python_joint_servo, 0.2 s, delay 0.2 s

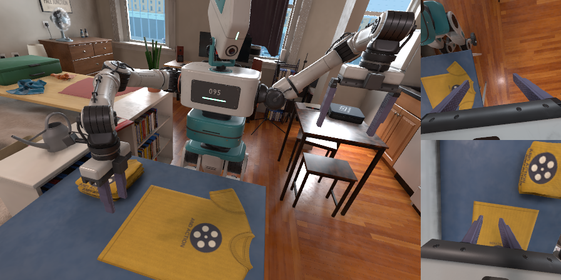R joints 106 15 -113 52 113 -85 -57, 605 -157 967, 0 0 -100, -100 -1 0, 46. L joints 10 135 5 95 137 -101 7, 322 436 1201, 0 0 -100, 0 100 0, 128. Torso joints 344. Base. Camera 951 171 1442, -84 -18 -51, -26 96 9
right.servo_j([1.843, 0.269, -1.964, 0.916, 1.977, -1.490, -1.003])
right.gripper.move(0.046)
left.servo_j([0.182, 2.362, 0.090, 1.650, 2.387, -1.756, 0.123])
left.gripper.move(0.128)
torso.move(0.344)
base.move(0.000, 0.000, 0.000)

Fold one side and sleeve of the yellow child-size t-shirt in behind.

right.servo_j([1.747, 0.260, -1.999, 0.873, 1.953, -1.396, -1.037])
left.servo_j([0.184, 2.360, 0.087, 1.657, 2.385, -1.751, 0.125])
torso.move(0.346)
